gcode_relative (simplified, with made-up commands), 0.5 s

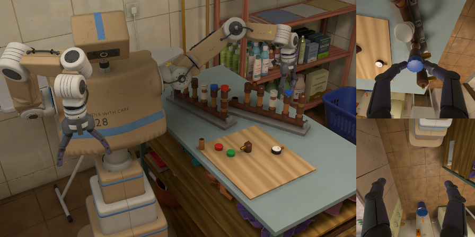R 383 -144 1116, 0 0 -100, 0 100 0, 126, tips 0 -74 146, 0 74 147. L 75 789 979, 15 4 -99, -35 94 -1, 31, tips 0 23 144, 0 -24 146. Base. Camera 1363 -180 1826, -80 28 -53, 35 94 -4

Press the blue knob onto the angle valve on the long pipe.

T2 G91 G1 X0.8 Y0.2 Z-0.2 A0.0 B0.0 C0.0 S57.8
T2 M100 (thumb) 0.0 13.9 2.4
T2 M100 (index) 0.0 -13.6 0.4
